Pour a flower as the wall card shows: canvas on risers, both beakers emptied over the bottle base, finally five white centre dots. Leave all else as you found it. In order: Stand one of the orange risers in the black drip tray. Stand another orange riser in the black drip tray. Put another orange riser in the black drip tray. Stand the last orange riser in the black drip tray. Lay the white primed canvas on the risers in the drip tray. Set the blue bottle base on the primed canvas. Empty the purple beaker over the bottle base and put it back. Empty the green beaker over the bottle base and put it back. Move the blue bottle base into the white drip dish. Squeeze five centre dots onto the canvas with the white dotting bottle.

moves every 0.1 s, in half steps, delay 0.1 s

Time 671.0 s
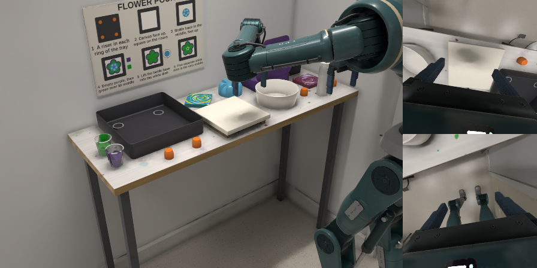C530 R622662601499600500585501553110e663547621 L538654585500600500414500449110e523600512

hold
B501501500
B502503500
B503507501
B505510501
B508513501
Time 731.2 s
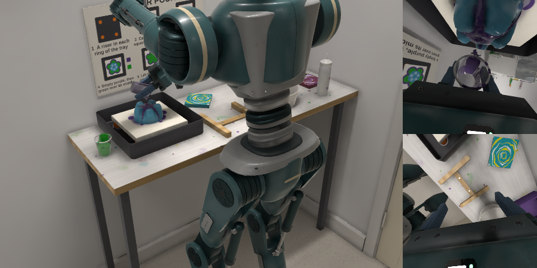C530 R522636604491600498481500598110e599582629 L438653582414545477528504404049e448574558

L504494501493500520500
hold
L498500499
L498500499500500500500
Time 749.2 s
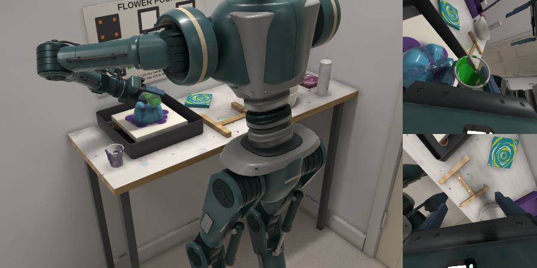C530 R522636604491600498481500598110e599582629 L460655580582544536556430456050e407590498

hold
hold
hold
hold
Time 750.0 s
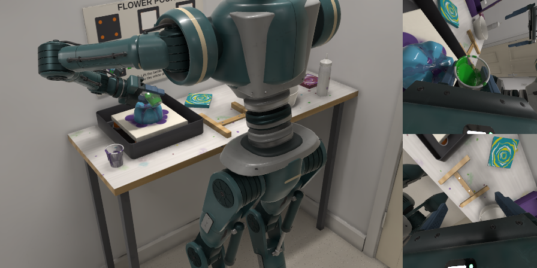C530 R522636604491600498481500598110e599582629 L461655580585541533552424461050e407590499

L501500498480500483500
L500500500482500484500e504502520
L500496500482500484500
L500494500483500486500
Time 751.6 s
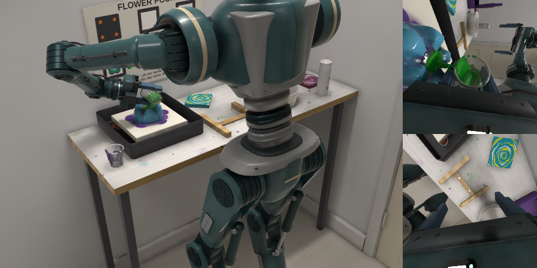C530 R522636604491600498481500598110e599582629 L461654580594526523530405487050e409593507

L499494502483500486500
L499494502483500486500
L497492503483500486500
L497492503485500487500
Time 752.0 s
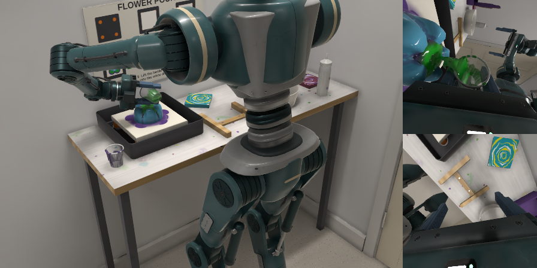C530 R522636604491600498481500598110e599582629 L460652580596519520519402499050e410595510

L497492503485500487500
L497492503483500486500e505504515
L497492503483500486500e505502515
L497488503480500483500
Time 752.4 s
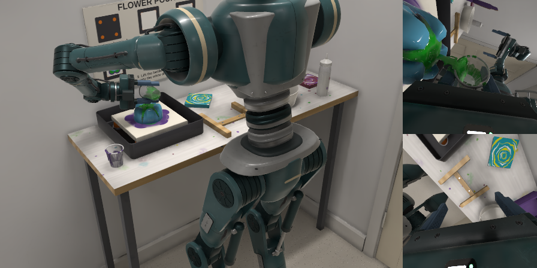C530 R522636604491600498481500598110e599582629 L460650581598511518509401511050e412596513

L496486505477500480500
L496484507474500478500
L495482509471500475500
L492482509470500474500
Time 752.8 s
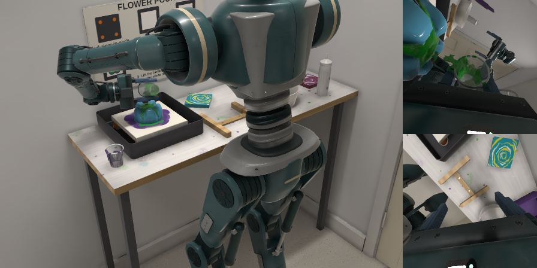C530 R522636604491600498481500598110e599582629 L459647582598499517494404529050e413599516

L492484509468500473500
L492486509470500474500
L492490509473500476500
L495494506483500486500
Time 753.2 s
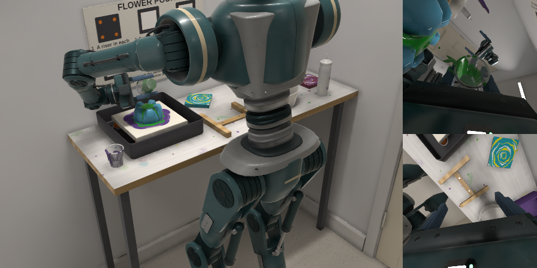C530 R522636604491600498481500598110e599582629 L457644584597484519477416550050e415602518

hold
hold
hold
hold
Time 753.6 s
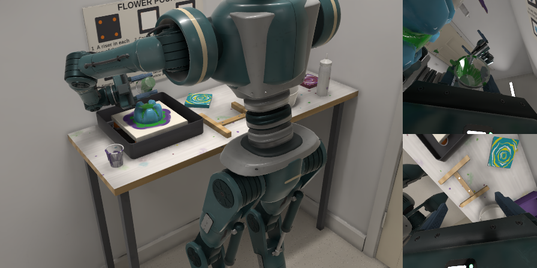C530 R522636604491600498481500598110e599582629 L456643585596481520473420554050e416604519

hold
hold
hold
hold
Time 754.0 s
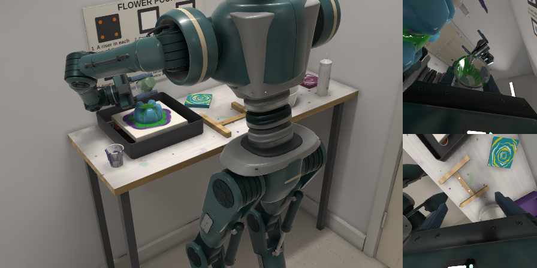C530 R522636604491600498481500598110e599582629 L456643585596481520473420553050e416604519

hold
hold
hold
hold
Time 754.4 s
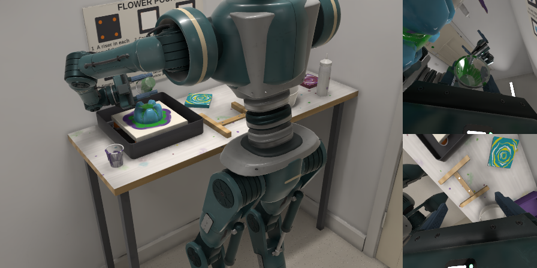C530 R522636604491600498481500598110e599582629 L456643585596481520473420553050e416604519

L505506494517500514500e496484499
L510516488533500529500e490474494
L513524485547500541500
L513532485556500548500
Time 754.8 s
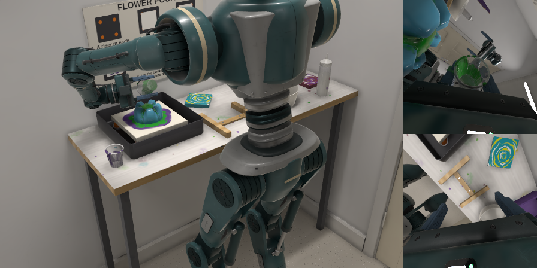C530 R522636604491600498481500598110e599582629 L458646583598492518485409539050e415601518

L510530485559500551500
R496500499 L509530487561500552500
R476506495 L507526492561500552500e481468457
R449512488 L504522495559500551500e484470457
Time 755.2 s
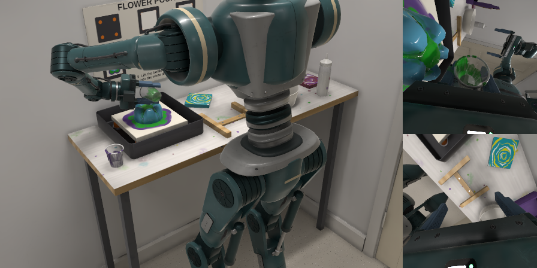C530 R520636604491600498481500598110e597583629 L461653580594524522527404491050e410594509

R419520480 L500514497558500550500e485470453
R396526474502502501500 L496506499555500547500e488478450
R386528470 L488492495539502534500
R383528470500502503500 L476478485526504522500
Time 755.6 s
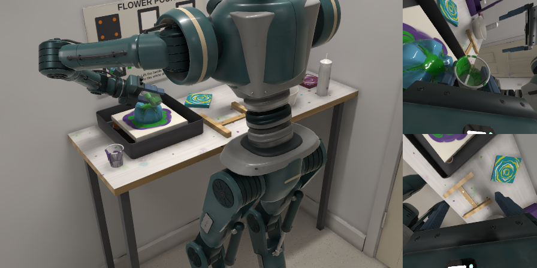C530 R500641599491600498482500598110e573585631 L460654579584543535554428458050e407588498

R383528470500502503500 L446476464529512522500
R383528470500504503500e387514471 L418486445537522527500
R381528469e388512461 L400506435545528531500
R380528471e393514453 L396524431550530530500
